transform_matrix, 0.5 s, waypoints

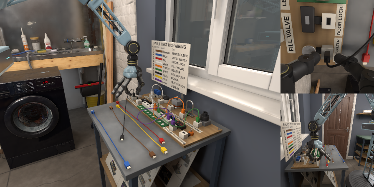R 753 228 61, 0 -1 -100, -100 -3 0, 27, tips 0 -26 176, 30 123 159, 0 24 178, -30 125 157. Base. Camera 354 -707 447, 40 84 -36, 90 -44 -2
matrix: 0.028 -1.000 0.000 0.753 -1.000 -0.028 -0.008 0.228 0.008 0.001 -1.000 0.061; gripper: 0.027; thumb: 0.000 -0.026 0.176; index: 0.030 0.123 0.159; middle: 0.000 0.024 0.178; ring: -0.030 0.125 0.157
base: 0.000 0.000 0.000

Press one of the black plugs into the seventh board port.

matrix: 0.033 -0.999 -0.001 0.754 -0.999 -0.033 -0.007 0.229 0.007 0.001 -1.000 0.061; gripper: 0.018; thumb: 0.000 -0.021 0.176; index: 0.030 0.126 0.156; middle: 0.000 0.020 0.178; ring: -0.030 0.124 0.157
base: 0.000 0.000 0.001
